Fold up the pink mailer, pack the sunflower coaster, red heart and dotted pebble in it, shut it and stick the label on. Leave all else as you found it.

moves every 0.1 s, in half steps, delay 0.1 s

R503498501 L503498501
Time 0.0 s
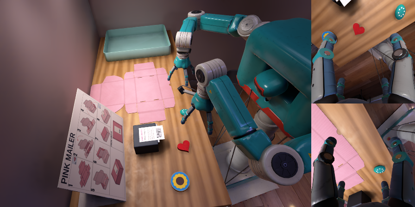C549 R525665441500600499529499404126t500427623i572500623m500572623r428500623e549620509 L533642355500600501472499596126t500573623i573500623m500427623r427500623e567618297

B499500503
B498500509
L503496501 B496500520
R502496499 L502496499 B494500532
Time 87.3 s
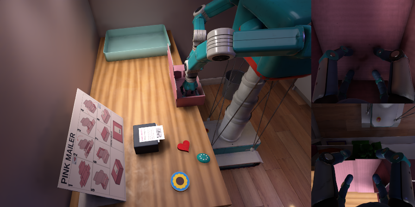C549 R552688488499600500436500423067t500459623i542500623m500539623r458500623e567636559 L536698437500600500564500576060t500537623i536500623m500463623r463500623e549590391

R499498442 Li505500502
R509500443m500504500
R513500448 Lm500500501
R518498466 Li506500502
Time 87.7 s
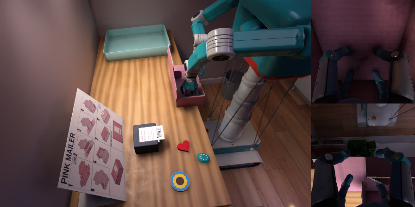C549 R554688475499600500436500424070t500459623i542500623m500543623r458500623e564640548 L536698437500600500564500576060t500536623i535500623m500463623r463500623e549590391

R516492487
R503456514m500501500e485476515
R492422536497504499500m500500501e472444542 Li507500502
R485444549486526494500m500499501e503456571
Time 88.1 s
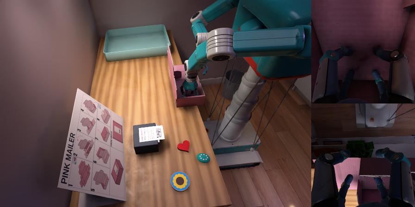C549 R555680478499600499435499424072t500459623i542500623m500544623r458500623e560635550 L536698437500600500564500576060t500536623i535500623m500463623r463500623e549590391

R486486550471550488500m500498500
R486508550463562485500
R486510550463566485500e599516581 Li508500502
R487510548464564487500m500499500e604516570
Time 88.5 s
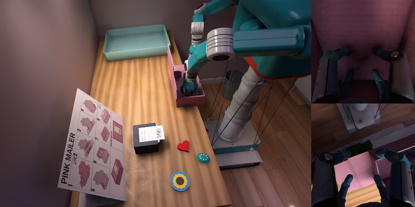C549 R552679489504596471406493465070t500459623i542500623m500543623r458500623e575635569 L536698437500600500564500576060t500536623i535500623m500463623r463500623e549590391

R487512549464564487500 Lr502500500
R487510548464564487500
R488516547462558488500 Lt500502500i509500502
R498542544456534494500
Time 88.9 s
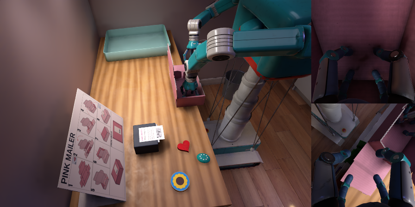C549 R549681498495586449400498506070t500459623i542500623m500542623r458500623e597635581 L536698437499600500564500576060t500536623i535500623m500463623r463500623e549590391

R505568545448510500500
R502572539454502506500
R496562522476502506500 Li510500502r503500501
R488542504 Lm500499500
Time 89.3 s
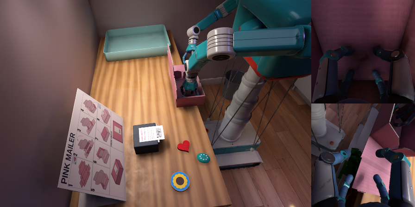C549 R550695505490567427401500513070t500459623i542500623m500542623r458500623e612638582 L536698437499600500564501576060t500537623i536500623m500463623r463500623e549590391

R468518494500500500500
R460490492504500498500 Li511500502
R474450489512500498500
R491420482520500499500
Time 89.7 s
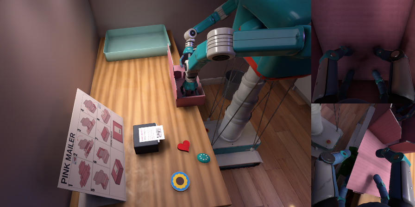C549 R544693504491570429401500513070t500459623i542500623m500542623r458500623e606638581 L536698437499600500564500576060t500537623i536500623m500463623r463500623e549590391

R499412469523500497500
R500416457523500497500 Li512500501
R502424447521500498500
R501432436521500496500r503500500
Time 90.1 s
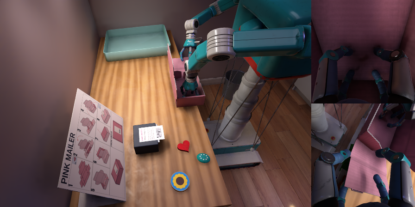C549 R544676495492581442401499512070t500459623i542500623m500542623r456500623e595633581 L536698437500600500564500576060t500537623i536500623m500463623r463500623e549590391

R502442427522502495500 Li512500502
R502452418522502495500r504500500
R504464412521500496500
R505474410521500498500r504500500
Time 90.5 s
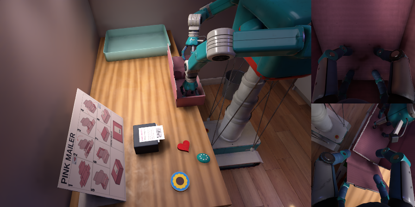C549 R545666479494589456401500512070t500459623i542500623m500542623r457500623e575636567 L536698437500600500564500576060t500537623i537500623m500463623r463500623e549590391

R504488408521500498500r504500500e413506394
R503482428514500497500
R501452484502500499500
R499438523496500500500 Lm500500501
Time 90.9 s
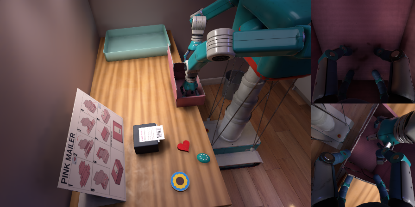C549 R546660466495593465401499512070t500459623i542500623m500542623r458500623e561635552 L536698437500600500564500576061t500537623i537500623m500463623r463500623e549590391

R499460523496500500500
Rr501500500 L503522496500500500500
Rr499500500 Lt500501501i511500503
Rr498500500
